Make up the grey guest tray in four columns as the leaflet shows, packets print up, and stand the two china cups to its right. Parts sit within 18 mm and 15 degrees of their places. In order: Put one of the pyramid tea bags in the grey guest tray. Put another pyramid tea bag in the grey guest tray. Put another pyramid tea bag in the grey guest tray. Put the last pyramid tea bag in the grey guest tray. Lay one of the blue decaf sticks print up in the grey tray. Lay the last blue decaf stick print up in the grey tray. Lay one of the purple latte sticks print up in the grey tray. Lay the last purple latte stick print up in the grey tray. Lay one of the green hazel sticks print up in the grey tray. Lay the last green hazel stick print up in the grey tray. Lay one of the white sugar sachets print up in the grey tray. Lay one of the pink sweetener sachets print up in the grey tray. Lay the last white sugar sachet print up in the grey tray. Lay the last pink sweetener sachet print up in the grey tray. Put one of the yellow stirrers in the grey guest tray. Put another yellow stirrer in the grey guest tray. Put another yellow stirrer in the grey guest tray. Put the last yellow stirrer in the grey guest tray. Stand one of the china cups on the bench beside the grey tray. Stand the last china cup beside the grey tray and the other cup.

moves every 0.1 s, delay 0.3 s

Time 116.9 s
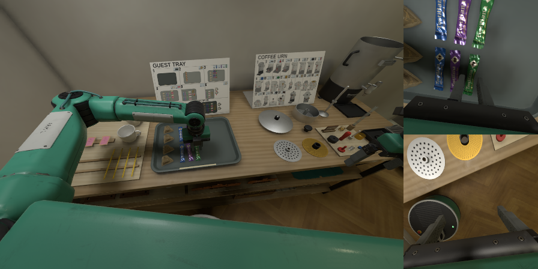C550 R637599300500600500600500490110e664550211 L498632339500600500599500512026e406569335

L449483502500499500530
L448489502500499500500
L446494503500499501500
L446497503500499501500e459493465
L446499503
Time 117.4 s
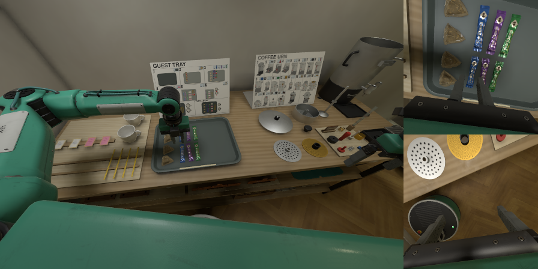C550 R637599300500600500600500490110e664550211 L476619341501600500599499513026e386561325

L445500502500499500500
L446499502
L446499502500499501500
L446500503500499501500
L446500503500499500500e479494462
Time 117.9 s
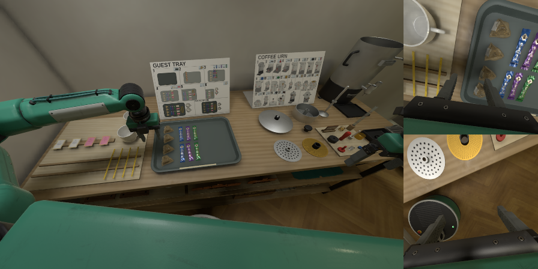C550 R637598300500600500600500490110e664550211 L449618343500600500599500515056e364558305

L446500502500499500500
L446499502
L446499503500499501500
L446499503
L447500503500499500500
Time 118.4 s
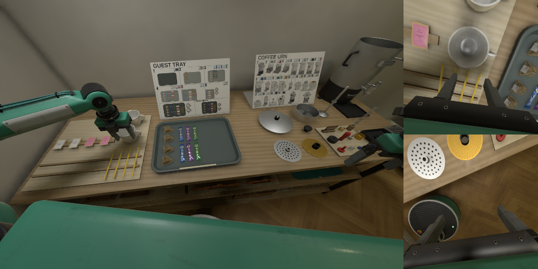C550 R637599301500600500600500490110e664550212 L417619345501600500599499516056e350557282

L445500503500498500500
L447499502
L447499502
L447501502500499501500
L446503503
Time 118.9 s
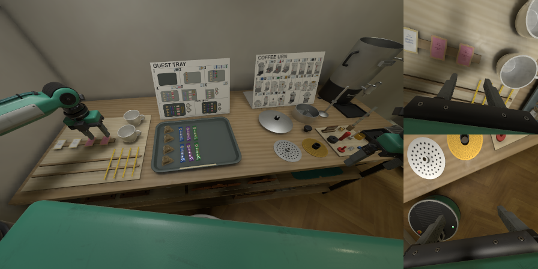C550 R637599301500600500600500490110e665550212 L387618348501600500598499519056e345556266

L448505503
L453506502501499501500
L460508501
L472510501500499500500
L484509501
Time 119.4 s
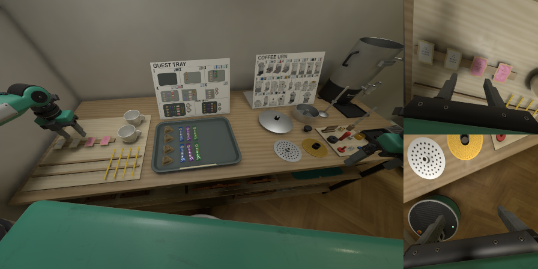C550 R637599301500600500600500490110e665550212 L358620350500600500598500520056e343556258

hold
L500500499
hold
L500499499
hold
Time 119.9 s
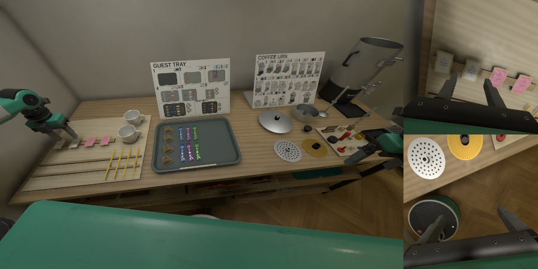C550 R637599301500600500600500490110e665550212 L347625350501600500598499521056e343556258

hold
L501499500
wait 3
L500508501500504500500
L500518502500508500500
L500521501500508500500
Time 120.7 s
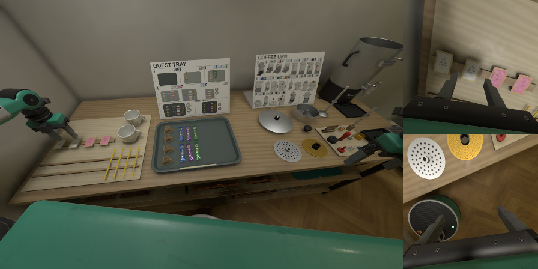C550 R637599301500600500600500490110e665550212 L347625350500600500598500521056e343556258

L500518500500505500500
L500513499
L500509499501501500478
hold
hold
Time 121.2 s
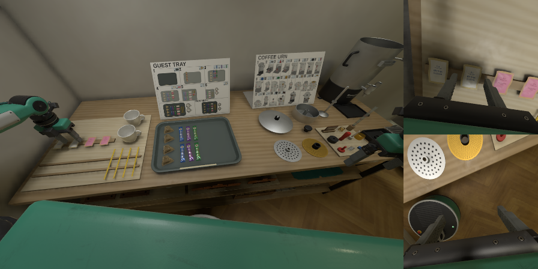C550 R637599301500600500600500490110e665550212 L347633351500600499599500511056e344557260

L500501500500500500500
L500501500
hold
hold
L500500500
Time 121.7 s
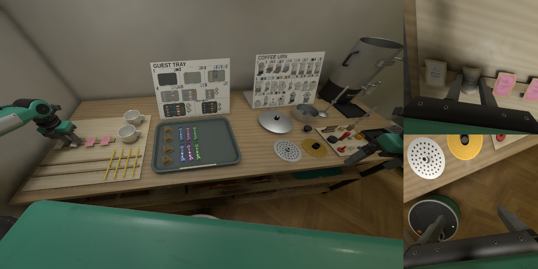C550 R637599301500600500600500490110e665550212 L347635351500600500599500510034e343557261

L500497500
L500489500
L502481500
L511474501
L522472502
L530476504
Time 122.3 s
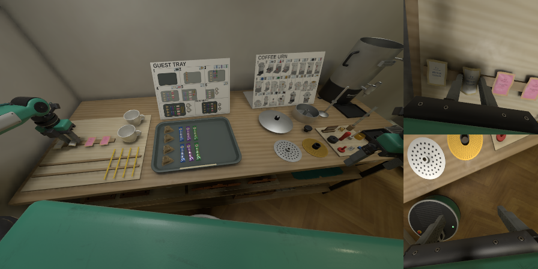C550 R637599301500600500600500490110e665550212 L347632351500600500599500510034e344557260

L534481506
L532487505
L526492504
L514496502
hold
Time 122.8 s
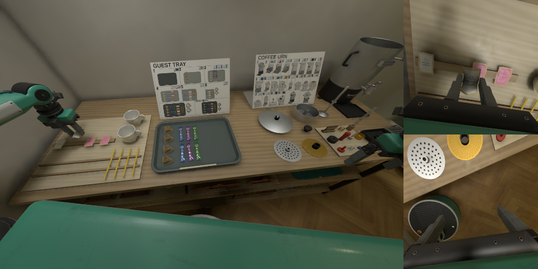C550 R637599301500600500600500490110e665550212 L361620354500600500599500510034e344557261

Le499497501
hold
hold
hold
L512498501500503500500
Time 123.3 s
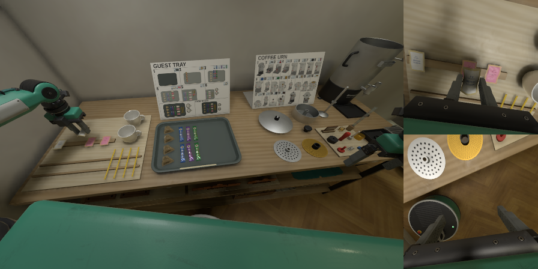C550 R637599301500600500600500490110e665551212 L366619355500600500599500510034e344557264

L526496503500508500500
L538496506500512500500
Re499500501 L546497508500514500500e506499523
L551498508500515500500e508499528
L553497509500516500500e509499530
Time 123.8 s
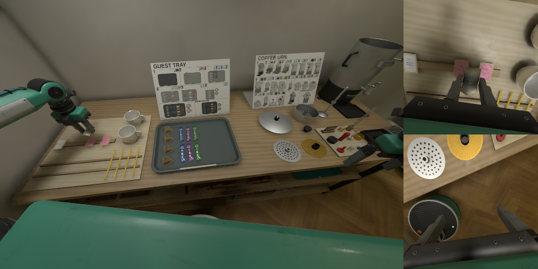C550 R637599301500600500600500490110e665550212 L374619356500600500600500502034e345557266

L553499508500517500500
L553498508500517499500
L553499508500516499500
L553499509500516500500
L554499509500517500500e522501538
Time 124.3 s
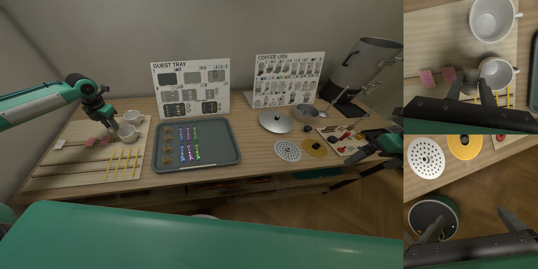C550 R637599301500600500600500490110e665550212 L402617360499600500596500472034e350556281

L554499509500517500500e525498539
L553499508500516499500
L553499508500516499500
L553499508501517500500
L552500509501517500500
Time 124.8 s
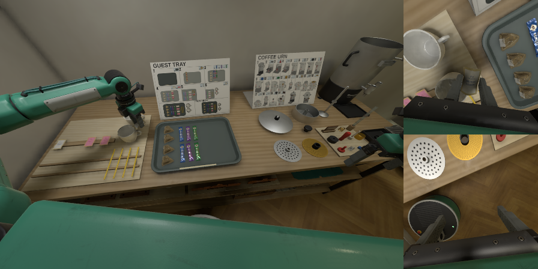C550 R637598300500600500600500490110e664550211 L432617365499600500582500443034e361556301

L552500509500516499500e537499533
L552499508500516499500
L552499508500516500500
L553500508500517500500
L552502509501517499500
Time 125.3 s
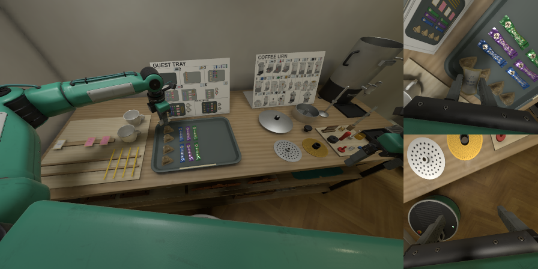C550 R637599300500600500600500490110e664550211 L461617370500600500561500421034e379558320

L552505509501516499500e546501522
L550510508501516500500
L548514508501516500500
L543522507500515499500
L536528506500512499500
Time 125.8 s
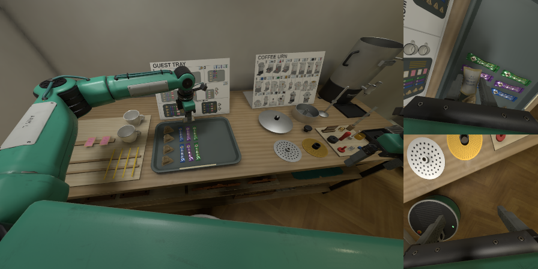C550 R637599300500600500600500490110e664550211 L491619375500600500533500405034e403559335

L522529503501507500500
L509526501
L502519500
L499512499e503504500
hold
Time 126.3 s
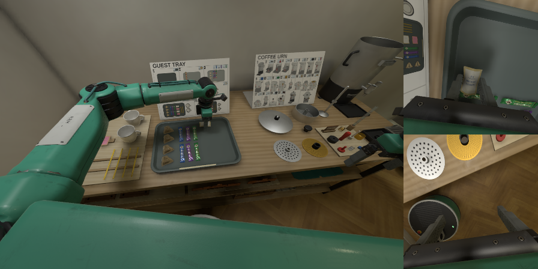C550 R637599300500600500600500490110e664550211 L510633378499600500512500401034e424566340

L499500499
hold
hold
hold
L499499500
L499499500500500500512
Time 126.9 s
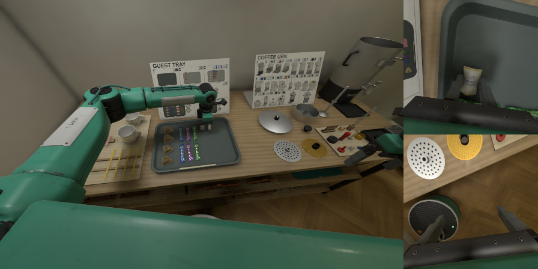C550 R637599300500600500600500490110e664550211 L510638378500600500512500401034e426568340

hold
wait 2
L499498499
L499496499
L498490499
L497481499
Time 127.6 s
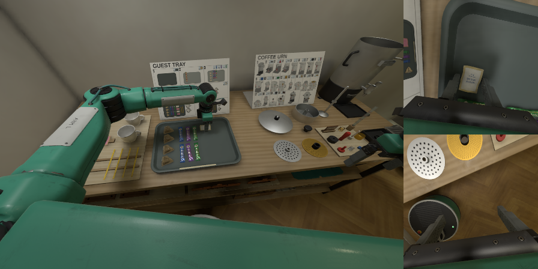C550 R637599300500600500600500490110e664550211 L510638378500600500512500401046e426568340

L490474498500497499500
L477471495500491499500
L463472492500486500500
L454477490500483500500e459488489
L449484490499482500510e455489485
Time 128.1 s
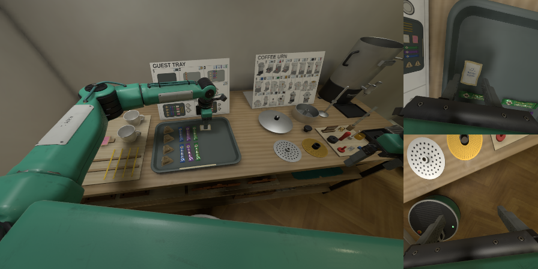C550 R637599300500600500600500490110e664550211 L508630377500600500514500401046e423565340

L447490489499482500500
L447495489499482500500
L446497489500482500500
L446499489500482500500
L447500489499482500500e463497474
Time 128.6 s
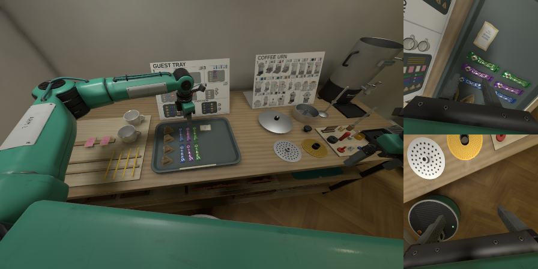C550 R637599300500600500600500490110e664550211 L484620373500600500543500410046e399559333

L446500489499482500500e462496470
L447499489500482500500e464498468
L447499490500482501500e468500468
Re501503502 L447500490500482501500e470499467
L447500489500483500500e471497465
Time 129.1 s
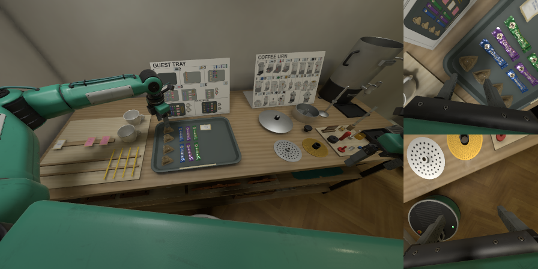C550 R637599300500600500600500490110e664550211 L455619368501600500571500430056e376558317

Re500502503 L448499489500483500500
L447498489500482500500
L447499489499482500500
L447500489499482500500
L448500490500482501500
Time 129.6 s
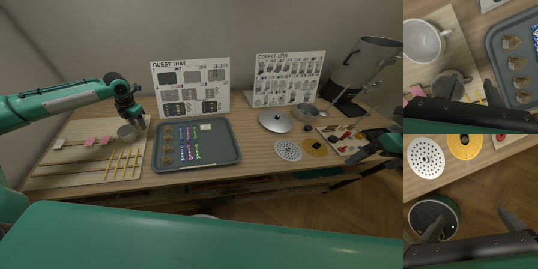C550 R637598300500600500600500490110e664550211 L426619363500600501591500458056e358556298

L449499490500483501500
L452499490500484500500
L460499491500486500500
L469500493500490500500
L481499496500494501500
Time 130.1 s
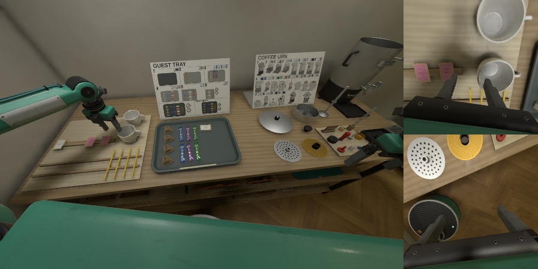C550 R637599300500600500600500490110e665550212 L397619358500600500600500491056e348557278

L492499498500497501500
hold
L500499499
hold
L500504499
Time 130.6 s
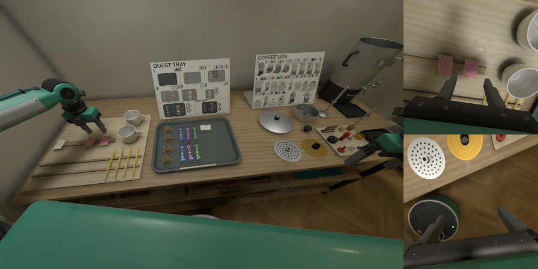C550 R637599301500600500600500490110e665550212 L383619355500600500600500508056e346557270

L500513499500499500500
L500521499
L500525500500499500500
L500525500501499500500
L499520499
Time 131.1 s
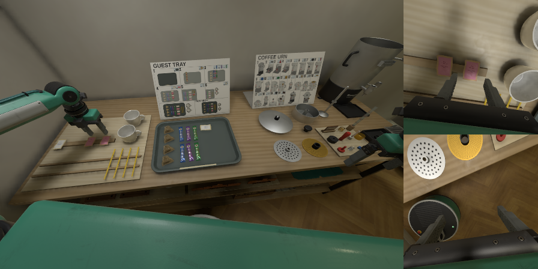C550 R637599301500600500600500490110e665550212 L383623355500600500600500509056e346557270

L499514498
L500509499
L500505500500500500478
hold
hold
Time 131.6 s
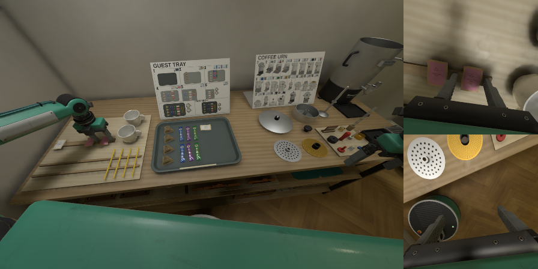C550 R637599301500600500600500490110e665550212 L383635355500600500599500510056e346559271

hold
hold
hold
L499501499
L499499499
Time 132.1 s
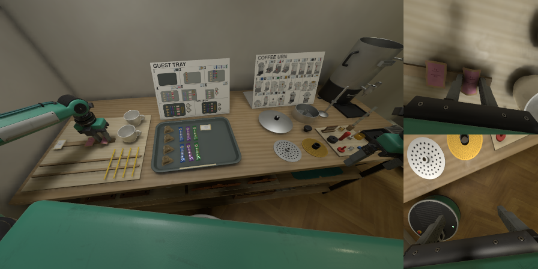C550 R637599301500600500600500490110e664550212 L383635355500600500599500510034e346559272

L499493499
L500484499
L505474499
L511468500
L516469501
L520477501e502495510
L517486500e502495509
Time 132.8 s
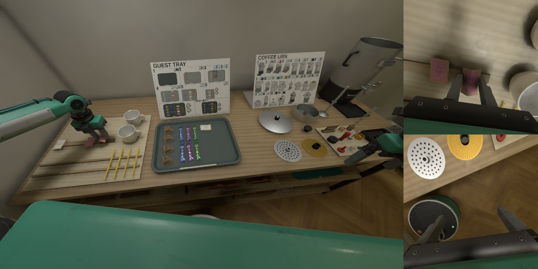C550 R637599301500600500600500490110e665550212 L383629355500600500599500510034e346558271

L508493500
L501498499
hold
hold
hold
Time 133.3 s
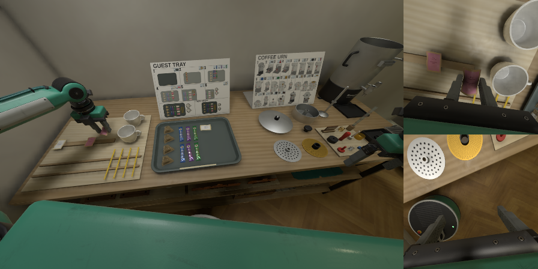C550 R637599301500600500600500490110e664550212 L391618356500600500599500510034e347556273

L512499500500504500500
L525499501500509500500
L536500502500513500500
L542500503500515500500
L546499503500517500500
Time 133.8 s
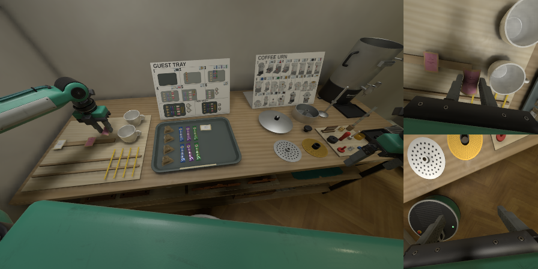C550 R637599301500600500600500490110e665550212 L395618356500600500600500506034e347557275

L548499503500518500500
L549499503500518499500e517499533
L548499503500518499500e520499534
L548499503500518500500e521499534
L549500503500518500500
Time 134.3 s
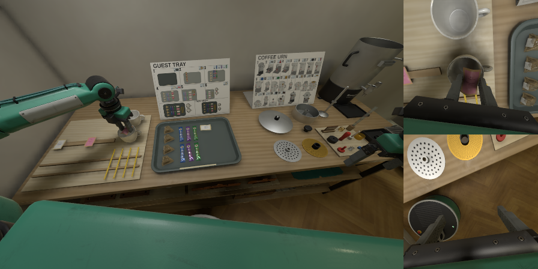C550 R637599301500600500600500490110e665550212 L419619357500600500597500475034e353558289

L550498503501518499500
L548499503500518499500
L548499503500518500500
L548499503500518500500
L548499502500518500500e535500530
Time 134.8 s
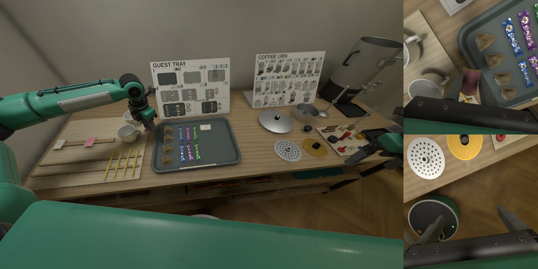C550 R637598300500600500600500490110e664550211 L446618359500600500582500443034e366557307

L548500502500517499500e536498528
L548500503501517499500
L547501503501518500500
L547502503500518500500
L547506503500518499500
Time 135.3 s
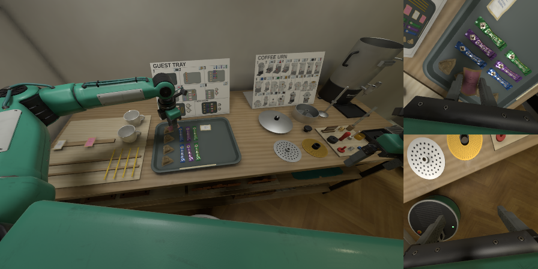C550 R637599300500600500600500490110e664550211 L473619361500600499558500419034e385558325

L546510503500518499500e541504517
L544514503500517500500
L540520502501516500500
L533526501501513499500
L520526501501507499500
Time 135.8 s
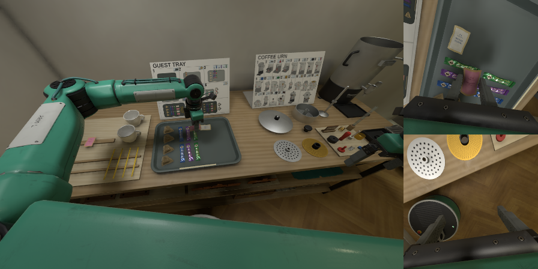C550 R637599300500600500600500490110e664550211 L500622362499600499527499404034e407560336

L508524500
L501517499
L500511499
hold
hold
